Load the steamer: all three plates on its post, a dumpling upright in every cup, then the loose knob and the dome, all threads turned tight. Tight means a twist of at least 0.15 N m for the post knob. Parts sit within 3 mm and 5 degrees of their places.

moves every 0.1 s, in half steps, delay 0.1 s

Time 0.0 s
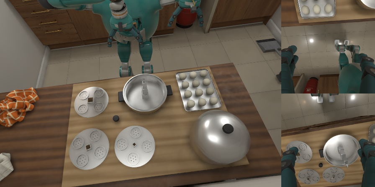C560 R476632394500600500600500498126t500425646i512574647m488574647e406587416 L547632423499600500400499502126t500575645i512426647m488426647e605603462

hold
R500502500 L500502500
Re498494499 Le500492504
R501502498e497488501 L500502500e503482510
R501502498e499480504 L500502500e503472514
Re497478503 Le503466516
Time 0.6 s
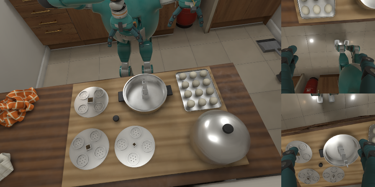C560 R476632394500600500600500498126t500425646i512574647m488574647e406585417 L547632423499600499400499502126t500575645i512426647m488426647e605601463

R500504500e498474506 Le502460518
Re499472508 Le501456520
R500504500e501472509 Le499454519
R500500500e502472511 Le498456516
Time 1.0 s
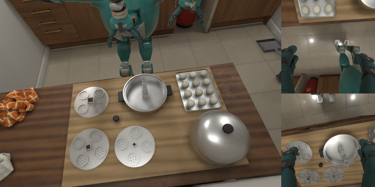C560 R476632394500600500600500498126t500425646i512574647m488574647e406580418 L547632423499600500400499502126t500575645i512426647m488426647e606592467

R500500500e502476511 L500500500e499460515
R500500500e502480511 Le498468512
R500498500e503484510 L500498500e498476510
Le500490504
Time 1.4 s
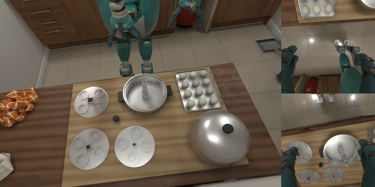C560 R476632394500600500600500498126t500425646i512574647m488574647e406574421 L547632423499600500400499502126t500575645i512426647m488426647e605584470

hold
hold
hold
hold
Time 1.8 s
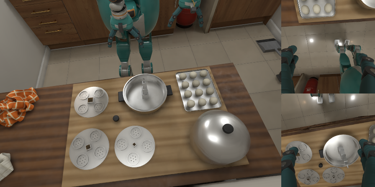C560 R476632394500600500600500498126t500425646i512574647m488574647e407573421 L547632423499600500400499502126t500575645i512426647m488426647e605582470

hold
B504498505
B515493519
B529487536
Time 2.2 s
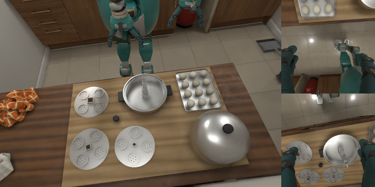C560 R477632394500600500600500499126t500425646i512574647m488574647e407573417 L548632423499600499400499501126t500575645i512426647m488426647e605582471

B542482550
L497502490 B549480558
B551479561
B546481557
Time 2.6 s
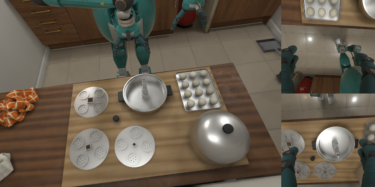C560 R484632379500600500599500512126t500425646i512574647m488574647e412573396 L551632417499600499401499488126t500575645i512426647m488426647e602582473

B537485546
B524490530
B510496513
hold
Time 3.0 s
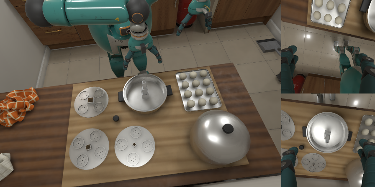C560 R495632364500600501596500526126t500425646i512574647m488574647e421573371 L556632412499600500403499474126t500575645i512426647m488426647e598582474

hold
hold
hold
hold
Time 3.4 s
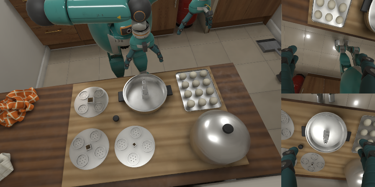C560 R496632365500600500596500527126t500425646i512574647m488574647e421573371 L556632413499600499403499474126t500575645i512426647m488426647e598582474

hold
hold
hold
hold
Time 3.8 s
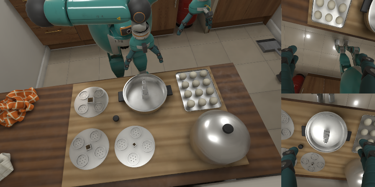C560 R496632365500600500596500527126t500425646i512574647m488574647e421573371 L556632413499600499403499474126t500575645i512426647m488426647e598582474

R488500498500496500500t500504500i500496500m500496500 L496500488500494500500t500496500i500504500m500504500
R472500496499488497500t500512500i500488500m500488500 L493500474500488500500t500488500i500512500m500512500
R448500491498480495500 L486504452500480500500t500488500i500512500m500512500
R427500490496472494500t500510499i500489499m500489499 L481510435500470500500t500490500i500511500m500511500
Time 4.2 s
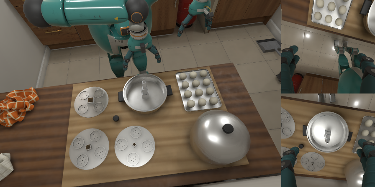C560 R493632365501600500595499531122t500430646i512569647m488569647e418573370 L555632410499600500405499470122t500570646i512431647m488431647e598582471

R413500487496466494500t500507499i500490499m500490499e401506497 L479524435500466500500t500493500i500511500m500511500
R409498486496464494500t500506500i500489500m500489500e396508504 L483538442500464500500t500494500i500511500m500511500
R409498488496464494500t500506500i500488500m500488500e398514509 L488554457501462498500t500494500i500511500m500511500
R411500488496464494500t500506500i500487500m500487500e399514518 L491566467498462499500t500494500i500511500m500511500
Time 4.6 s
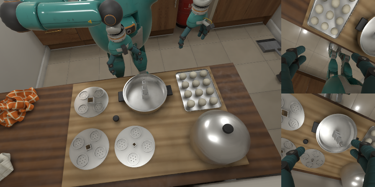C560 R475632362506600497585496552096t500441645i512555646m488555646e398575370 L551637397499600500415500447096t500559646i512445647m488445647e595580457

R411502486496464494500t500507500i500488500m500488500e404516524 L494580476498464499500t500493500i500511500m500511500
R411502486496464494500t500508500i500488500m500488500e403516532 L495586483500464500500t500492500i500511500m500511500
R413514487498464495500t500509500i500488500m500488500 L495594485500462500500t500491500i500512500m500512500
R421516488496464494500t500509500i500488500m500488500 L495588483498462499500t500491500i500511500m500511500
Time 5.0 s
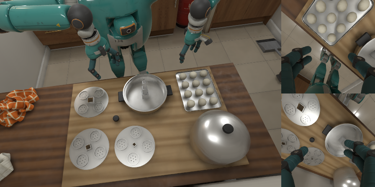C560 R456633360512599496568495573075t500449646i512541647m488541647e376579376 L549654391500600501433500426076t500551646i512458647m488458647e595583449

R431534490496464494500t500509500i500495500m500495500 L496588488500466500500t500491500i500505500m500505500e494524464
R437548492496464494500t500509500i500495500m500495500 L496582488500472500500t500492500i500504500m500504500e494520466
R446562491496464494500t500512500 L498560493498482499500t500489500
R452574493496462494500t500504500i500499500m500499500 L499540497498490499500t500494499i500507499m500507499
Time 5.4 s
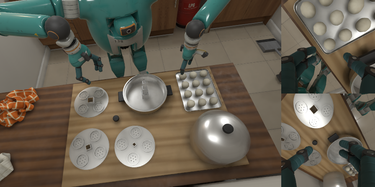C560 R439641357519598497542495591053t500461646i512531647m488531647e356587385 L548675387500600501456501410055t500540646i512467647m488467647e593590440

R455578494496462494500t500507499i500493499m500493499 L498518499i500501500m500501500
R455580494494464493500t500503500i500499500m500499500 Lt500494499i500504499m500504499
R456582492494464493500t500508499i500495499m500495499 L500500500t500498500i500498500m500498500
R458582493496464492500t500516496i500490497m500490497
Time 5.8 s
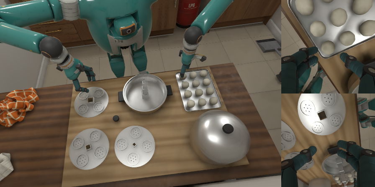C560 R430656356523597499519497598042t500467645i512527646m488527646e350592390 L548678387500600500458500409046t500534645i512471647m488471647e593591439

R460580494496466494500t500501500i500502500m500502500
R466574494496472494500t500497501e488514508
R478558496497482497500i500507502m500507502
R490536498498490499500
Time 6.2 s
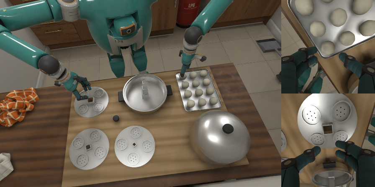C560 R421675355528596503492499600037t500472645i512526646m488526646e346597393 L548678387500600500458500409046t500532645i512469646m488469646e593591439

R496518500
hold
R500500500
hold
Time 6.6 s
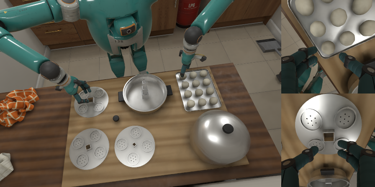C560 R420678355528596503489500599041t500471645i512528647m488528647e346598393 L548678387500600500458500409046t500532645i512469646m488469646e593591439

R502502501
R501512503
R501528503
R501544503
R501552503
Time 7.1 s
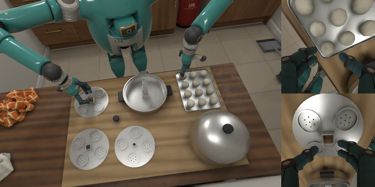C560 R421684356528596503489500599041t500471645i512528647m488528647e347600391 L548678387500600500458500409046t500532645i512469646m488469646e593591439

R499542502
R499526502
R500512500
hold
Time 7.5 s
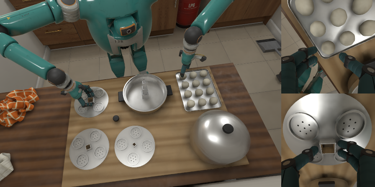C560 R421690356528596503490500599041t500471645i512528646m488528647e347602390 L548678387500600500458500409046t500532645i512469646m488469646e593591439

hold
Rt500504500i500496500m500496500 L500500500
Rt500505500i500495500m500495500
Rm500495500
Rt500502500i500495500m500495500
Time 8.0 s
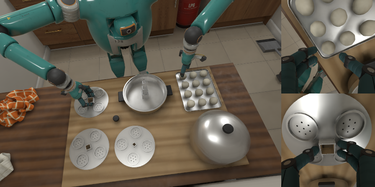C560 R421690356528596503490500599035t500474645i512526646m488525647e347602390 L548678387500600500458500409046t500532645i512469646m488469646e593591439

Rt500499500i500496500m500495500
Ri500496500m500495500
Ri500496500m500500499
Ri500496500m500501500
Ri500496500
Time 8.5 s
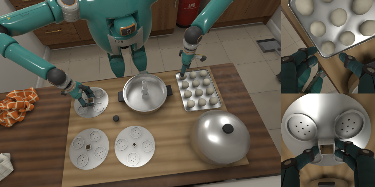C560 R421690356528596503490500599032t500472646i512521646m488522647e347602390 L548678387500600500458500409046t500532645i512469646m488469646e593591439

Ri500501500
Rt500508498i500496499m500494499
Rt500516495i500491497m500489496
Rt500520493i500486495m500485495
Ri500486495
Rt500513496i500489497m500490497
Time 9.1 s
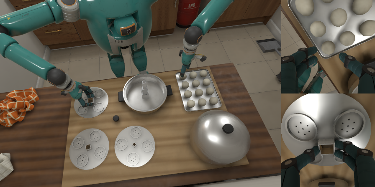C560 R420691356528596503490500599028t500475645i512520646m488520646e347602390 L548678387500600500458500409046t500532645i512469646m488469646e593591439

Ri500490497
hold
R500498500
R500486500
R503470499
R515444501t500515495i500488496m500489496
R529420502t500517495i500487496m500487496
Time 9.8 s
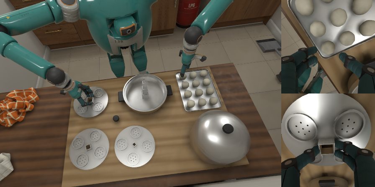C560 R421686356528596503490500599028t500475645i512520646m488520646e347600391 L548678387500600500458500409046t500532645i512469646m488469646e593591439

R548410503t500519493i500485495m500486495e517472489
R564414505e528474476
R574420506t500518494e538482465
R579422506501500498500e544482463
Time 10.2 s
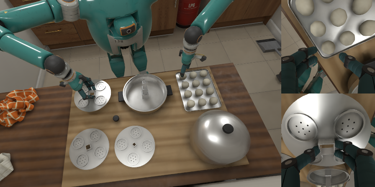C560 R430670356528596503490500599028t500475645i512520646m488520646e350596389 L548678387500600500458500409046t500532645i512469646m488469646e593591439

R580422504e551480461
R580422504e557476461
R581428506e564478460
R585430506e570474462
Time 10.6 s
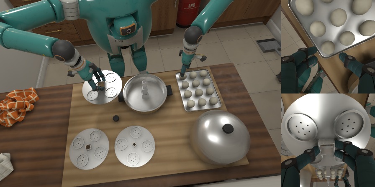C560 R447653357529596503490500599028t500475645i512520646m488520646e361592380 L548678387500600500458500409046t500532645i512469646m488469646e593591439

R592442506e580476461
R600458507e589480462
R605482509e594488464
R606500507e599496468
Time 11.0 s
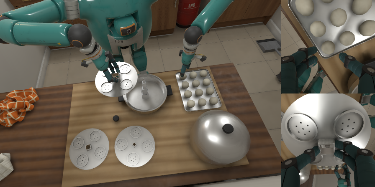C560 R467641358529596503489500599028t500475645i512520646m488520646e378587371 L548678387500600500458500409046t500532645i512469646m488469646e593591439

R602510508e597502474
R590512505e585504483
R564514505
R539508504
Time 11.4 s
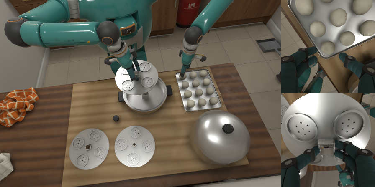C560 R489643359528596503489500599028t500475645i512520646m488520646e398587365 L548678387500600500458500409046t500532645i512469646m488469646e593591439

R516504502
hold
hold
R499508502499502502500
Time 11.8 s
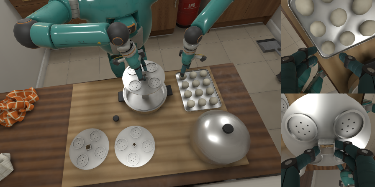C560 R494644360529596503490500599028t500475645i512520646m488520646e404588364 L548678387500600500458500409046t500532645i512469646m488469646e593591439

R499520502
R499534502502502501500
R499542502
R499546502500500500500
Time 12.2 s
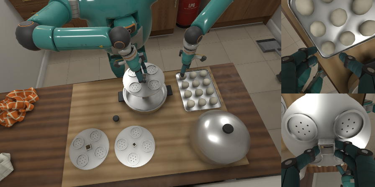C560 R494651360528596503491499600028t500475645i512520646m488520646e404591363 L548678387500600500458500409046t500532645i512469646m488469646e593591439

R500548500e506516496
R500546500
R500544500
R500538500
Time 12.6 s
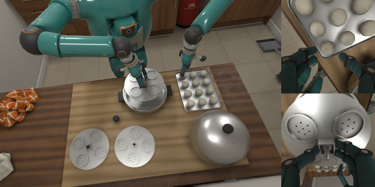C560 R494660360528596503491499600028t500475645i512520646m488520646e404594363 L548678387500600500458500409046t500532645i512469646m488469646e593591439

R500526500
R499514502
hold
hold
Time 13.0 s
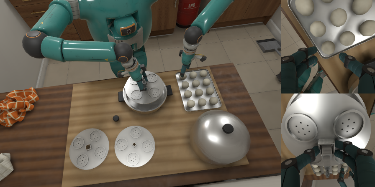C560 R494665360528596503491499600028t500475645i512520646m488520646e405598362 L548678387500600500458500409046t500532645i512469646m488469646e593591439

hold
R500500500
R500504500
R500508500
R500510500
R500510500
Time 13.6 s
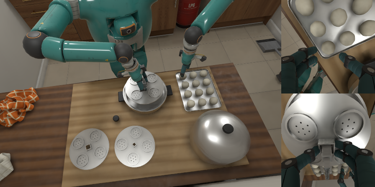C560 R494667360528596503491500600028t500475645i512520646m488520646e405598362 L548678387500600500458500409046t500532645i512469646m488469646e593591439

R500510500
R500510500
R500510500
R500508500
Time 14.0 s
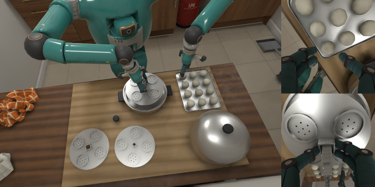C560 R494669360528596503491499600028t500475645i512520646m488520646e405600361 L548678387500600500458500409046t500532645i512469646m488469646e593591439

R500508500
R500510500
R498510499
R498510499
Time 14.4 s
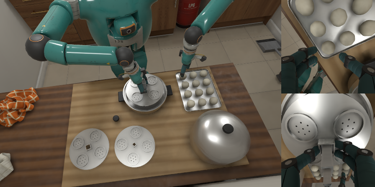C560 R495671360528596503491500600028t500475645i512520646m488520646e405601361 L548678387500600500458500409046t500532645i512469646m488469646e593591439

R500510500
R500510500
R500510500
R500510500e504498500
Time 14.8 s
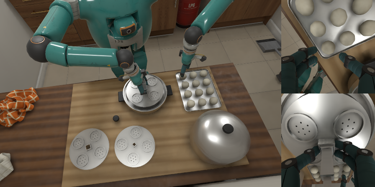C560 R494674360528596503491499600028t500475645i512520646m488520646e405602361 L548678387500600500458500409046t500532645i512469646m488469646e593591439

R500510500499500502500
R500508500
R500510500
R498512499
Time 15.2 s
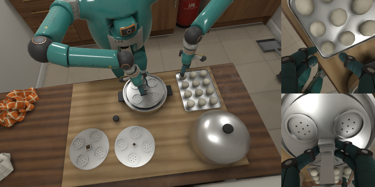C560 R494676360527596503491500600028t500475645i512520646m488520646e406603361 L548678387500600500458500409046t500532645i512469646m488469646e594591439

R498510499
R500508500
R500510500
R500508500
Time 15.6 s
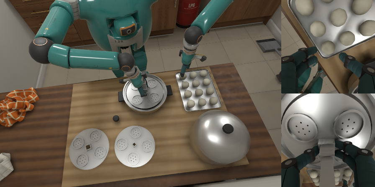C560 R494679360527596503491500600028t500475645i512520646m488520646e406604361 L548678387500600500458500409046t500532645i512469646m488469646e594591439

R500498500
hold
hold
hold
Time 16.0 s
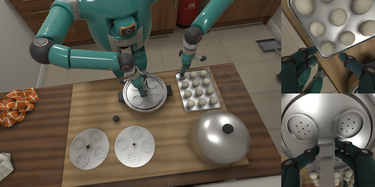C560 R494679360527596503491500600028t500475645i512520646m488520646e407604361 L548678387500600500458500409046t500532645i512469646m488469646e594591439

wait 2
Rt500517494m500487496 L500502500
R500502500t500508498i500493498m500494498 L498512499
Rt500499500i500500501m500501500 L499524497
Rt500498500i500502500m500502500 L499538497
Rt500498500i500503500m500503500 L499546497499502502500t500496500i500504500m500504500
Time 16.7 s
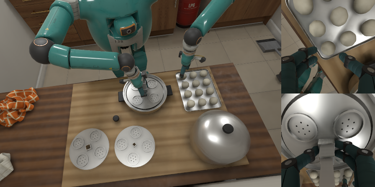C560 R494679360527596503491500600029t500474645i512520646m488520646e406604361 L548681387500600500458500409046t500532645i512469646m488469646e593592438

Rt500497500i500504500m500504500 L500540500t500495500i500505500m500505500
R500498500t500495500i500508500m500507500 L500524500
R500488500t500496500i500509500 L500510500t500495500i500505500m500505500
R498474499t500499500i500507500 Lt500495500i500505500m500505500
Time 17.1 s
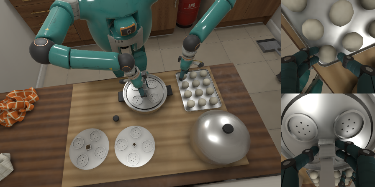C560 R494679360527596503491500600037t500470645i512524646m488525646e407604361 L548689387499600500457500410038t500528645i512473646m488473646e593596436

R489460496502504501500i500503500m500502500 Lt500495500i500505500m500505500
R476452491502510501500t500504500i500496500m500497500 Lt500501500i500499500m500505500
R448460479503520503500t500504500 Lt500497499i500502499m500501499
R422472469504528508500t500504500e438474511 Lt500496499i500503499m500501499
